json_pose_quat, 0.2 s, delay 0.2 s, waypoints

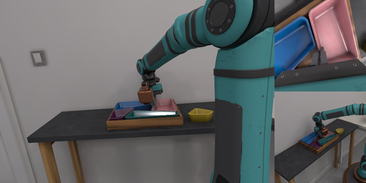R 558 155 40, -5 -13 -99, -31 -94 14, 4. Camera -272 198 348, 97 5 -25, 3 -100 -9
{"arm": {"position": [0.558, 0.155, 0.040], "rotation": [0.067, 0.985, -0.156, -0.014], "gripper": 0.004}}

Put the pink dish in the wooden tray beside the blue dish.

{"arm": {"rotation": [0.069, 0.985, -0.156, -0.013], "gripper": 0.015}}
